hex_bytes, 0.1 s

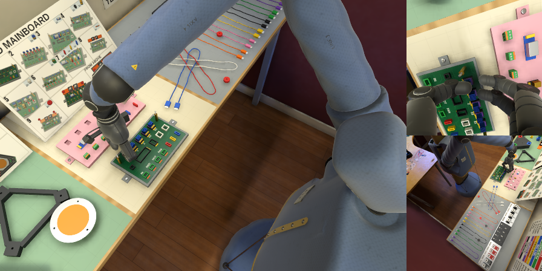R -228 841 456, 2 100 -1, -63 2 78, 11, tips 0 -16 154, 15 18 160, -15 17 160. Base. Camera 1618, 2 85 52, 100 -3 0

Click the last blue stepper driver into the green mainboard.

80680480E800800800E3F800800800800800800800800800800800800
